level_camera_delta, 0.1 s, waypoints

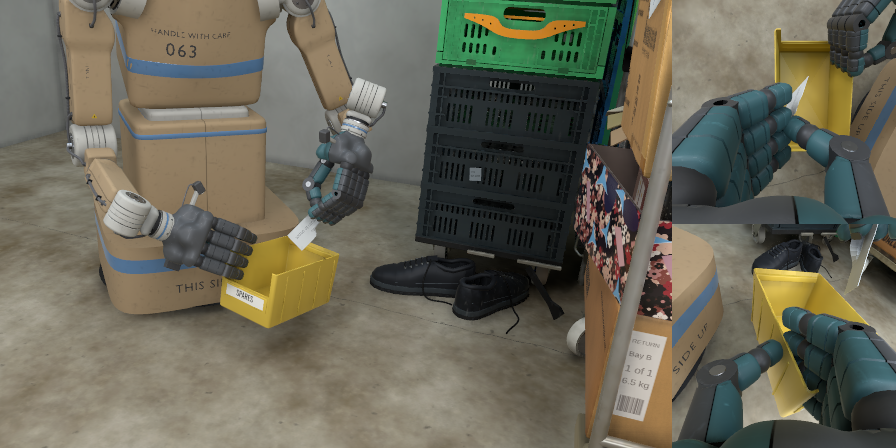R -186 594 1273, 76 49 43, 58 -22 -78, 0, tips 0 -14 179, 43 9 183, 14 9 183, -14 9 183, -43 8 183. L 0 490 1296, -30 89 -34, -82 -6 57, 0, tips 0 13 178, 43 -1 183, 14 -1 183, -14 -1 183, -43 -1 183. Camera 828, 2 37 93, 100 -5 0

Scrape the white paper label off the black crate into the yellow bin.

R500500500500500498500t500511497i500492497m500485492r500488494l500489495 L499524496500500500501t500501500i500499500m500499500r500499500l500499500
